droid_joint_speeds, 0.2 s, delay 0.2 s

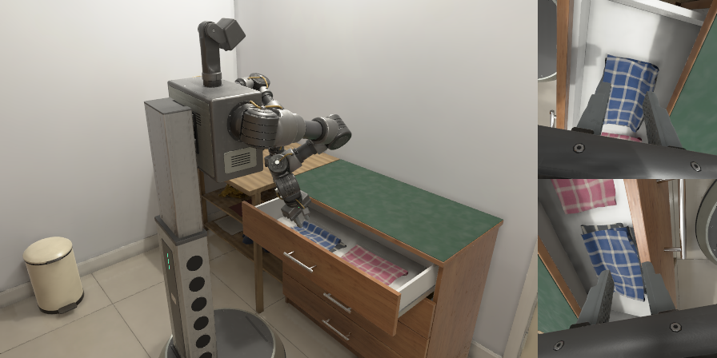R joints 78 -9 -146 134 -84 -65 153, 328 -140 837, 43 11 -90, -89 -9 -44, 33. L joints 87 19 -115 120 -71 -21 105, 415 150 890, 11 2 -99, 99 10 11, 37. Torso joints 807. Base. Camera -554 -1277 1670, 49 77 -41, 84 -55 -2

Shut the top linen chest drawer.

[-0.15, 0.85, 0.48, 0.03, 0.69, -0.10, -1.47, 0.79, 0.00, -0.01, 0.00, 0.00, -0.01, 0.00, 0.01, 0.66, 0.000, 0.000, 0.000, 0.00]
